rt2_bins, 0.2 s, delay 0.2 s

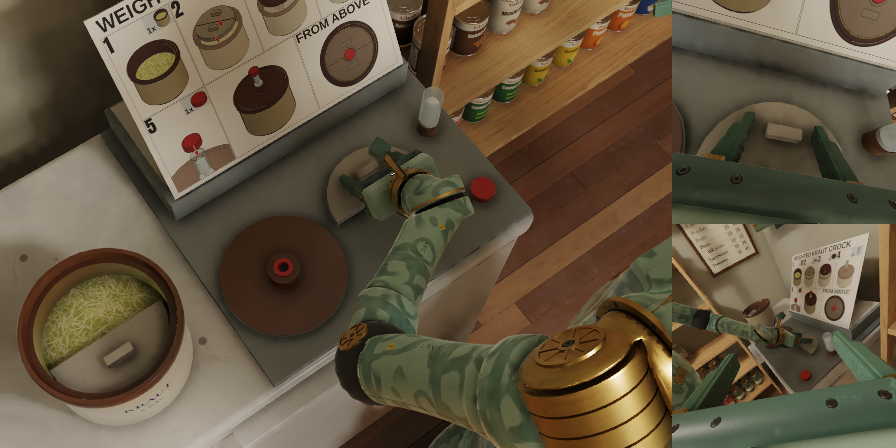R 349 -224 1178, 39 90 -21, 88 -43 -19, 110. L 514 123 898, 74 5 -67, 6 -100 0, 67. Base. Camera -6 522 2133, 34 -23 -91, -52 -85 2

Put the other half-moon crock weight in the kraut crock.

0 128 128 128 128 128 128 0 128 128 128 128 128 128 193 128 128 128
